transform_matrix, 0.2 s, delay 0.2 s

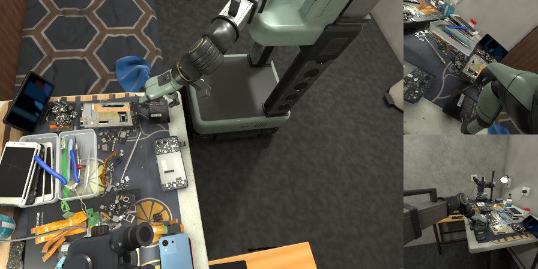R 500 417 32, 3 0 -100, 100 0 3, 38, tips 15 11 114, 15 83 115, 6 44 74, -10 41 66. Camera 540 828 725, -20 -40 -90, -97 17 14
matrix: -0.003 0.999 0.032 0.500 1.000 0.003 0.005 0.417 0.005 0.032 -0.999 0.032; gripper: 0.038; thumb: 0.015 0.011 0.114; index: 0.015 0.083 0.115; middle: 0.006 0.044 0.074; ring: -0.010 0.041 0.066

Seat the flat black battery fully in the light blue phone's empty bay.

matrix: 0.000 1.000 0.027 0.499 1.000 0.000 0.004 0.416 0.004 0.027 -1.000 0.022; gripper: 0.037; thumb: 0.014 0.011 0.113; index: 0.015 0.083 0.114; ring: -0.010 0.040 0.065
